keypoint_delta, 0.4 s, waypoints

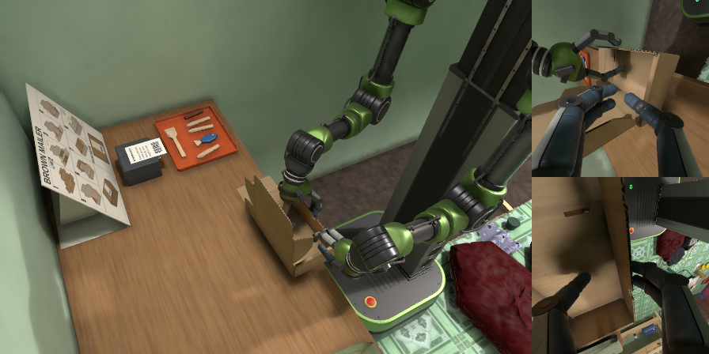R 166 970 694, 39 92 -9, 84 -32 44, 55, tips 0 -51 146, 12 19 146, -12 22 147. L 186 900 555, -42 58 70, 29 82 -50, 10, tips 0 14 145, 12 -13 147, -12 -14 147. Base. Camera 1019, 4 76 65, 100 -5 0

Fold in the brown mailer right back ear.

R464447544530489501503491471t500519500i500500500m500500500 L502503508501505498499497503t500500500i500500500m500500500 B500500500
